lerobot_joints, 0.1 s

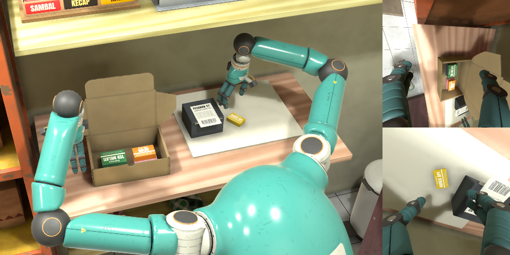R joints 118 88 -70 104 104 -95 -52, 508 -303 988, 11 2 -99, -13 99 1, 79, tips 0 -50 145, 12 46 147, -12 47 147. L joints 104 88 -31 102 -78 106 22, 505 305 1103, 33 -16 -93, 85 -37 37, 126, tips 0 75 145, 12 -74 147, -12 -74 147. Torso joints 370. Base. Camera -589 774 2194, 58 -47 -66, -61 -79 2
{"right_j1.pos": 118.5, "right_j2.pos": 88.4, "right_j3.pos": -69.9, "right_j4.pos": 104.5, "right_j5.pos": 104.3, "right_j6.pos": -95.1, "right_j7.pos": -52.2, "right_grip.pos": 63, "right_thumb_x.pos": 0.0, "right_thumb_y.pos": -49.5, "right_thumb_z.pos": 145.4, "right_index_x.pos": 11.5, "right_index_y.pos": 46.0, "right_index_z.pos": 146.6, "right_middle_x.pos": -11.5, "right_middle_y.pos": 47.2, "right_middle_z.pos": 146.9, "left_j1.pos": 103.6, "left_j2.pos": 87.6, "left_j3.pos": -30.8, "left_j4.pos": 102.4, "left_j5.pos": -78.0, "left_j6.pos": 105.8, "left_j7.pos": 22.3, "left_grip.pos": 100, "left_thumb_x.pos": 0.0, "left_thumb_y.pos": 75.1, "left_thumb_z.pos": 145.4, "left_index_x.pos": 11.5, "left_index_y.pos": -74.1, "left_index_z.pos": 146.5, "left_middle_x.pos": -11.5, "left_middle_y.pos": -74.1, "left_middle_z.pos": 146.5, "t1.pos": 370.1, "forward.pos": 0.0, "left.pos": 0.0, "turn_left.pos": 0.0}

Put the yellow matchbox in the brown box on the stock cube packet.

{"right_j1.pos": 116.8, "right_j2.pos": 95.0, "right_j3.pos": -68.2, "right_j4.pos": 110.6, "right_j5.pos": 104.7, "right_j6.pos": -92.6, "right_j7.pos": -58.8, "right_grip.pos": 60, "right_thumb_x.pos": 0.0, "right_thumb_y.pos": -50.0, "right_thumb_z.pos": 145.9, "right_index_x.pos": 11.5, "right_index_y.pos": 42.6, "right_index_z.pos": 146.6, "right_middle_x.pos": -11.5, "right_middle_y.pos": 43.7, "right_middle_z.pos": 146.8, "left_j1.pos": 103.7, "left_j2.pos": 87.5, "left_j3.pos": -30.9, "left_j4.pos": 102.4, "left_j5.pos": -78.1, "left_j6.pos": 105.8, "left_j7.pos": 22.3, "left_grip.pos": 100, "left_thumb_x.pos": 0.0, "left_thumb_y.pos": 75.1, "left_thumb_z.pos": 145.4, "left_index_x.pos": 11.5, "left_index_y.pos": -74.1, "left_index_z.pos": 146.5, "left_middle_x.pos": -11.5, "left_middle_y.pos": -74.1, "left_middle_z.pos": 146.5, "t1.pos": 370.1, "forward.pos": 0.0, "left.pos": 0.0, "turn_left.pos": 0.0}
